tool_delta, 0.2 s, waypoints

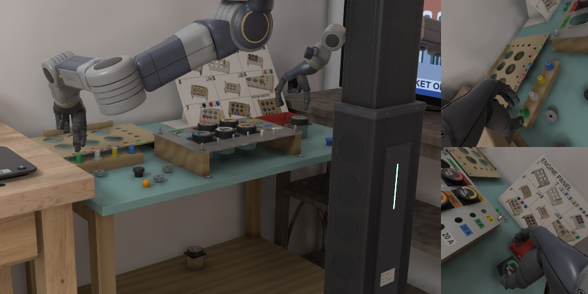R 223 388 1844, -1 100 0, -83 -1 56, 71, tips 15 4 124, 24 90 126, 6 89 126, -10 40 66, -21 39 60. L -352 422 1496, 0 100 0, 12 0 -99, 27, tips 15 -26 124, 23 -67 125, 6 -68 125, -10 -40 66, -21 -39 59. Base. Camera 500, 0 27 96, 100 -1 0

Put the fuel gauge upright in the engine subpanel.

R464493522501500498500t500500500i500500500m500500500r500500500l500500500 L500500500500500500499t500500500i500501500m500501500r500499500l500500500 B500500500
